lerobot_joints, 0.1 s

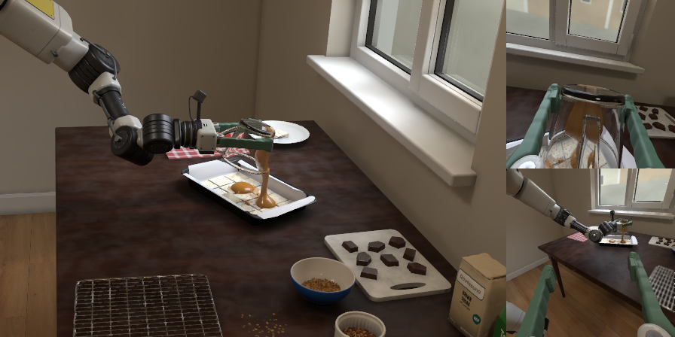R joints 48 52 -28 130 -43 16 -131, 422 -83 292, 7 98 -17, 99 -5 11, 124. L joints 64 43 -64 78 68 -48 39, 740 593 189, 74 67 -3, 67 -74 0, 105. Torso joints 425. Camera 1495 -806 794, -44 80 -40, 86 51 6
{"right_j1.pos": 48.2, "right_j2.pos": 52.4, "right_j3.pos": -27.9, "right_j4.pos": 130.0, "right_j5.pos": -42.8, "right_j6.pos": 16.2, "right_j7.pos": -131.2, "right_grip.pos": 100, "left_j1.pos": 64.4, "left_j2.pos": 42.6, "left_j3.pos": -64.2, "left_j4.pos": 77.8, "left_j5.pos": 68.0, "left_j6.pos": -48.4, "left_j7.pos": 39.0, "left_grip.pos": 85, "t1.pos": 424.6}

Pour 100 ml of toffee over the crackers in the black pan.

{"right_j1.pos": 48.0, "right_j2.pos": 52.5, "right_j3.pos": -27.8, "right_j4.pos": 130.1, "right_j5.pos": -42.7, "right_j6.pos": 16.2, "right_j7.pos": -131.2, "right_grip.pos": 100, "left_j1.pos": 64.6, "left_j2.pos": 42.9, "left_j3.pos": -64.0, "left_j4.pos": 78.6, "left_j5.pos": 68.1, "left_j6.pos": -48.9, "left_j7.pos": 38.4, "left_grip.pos": 77, "t1.pos": 424.8}
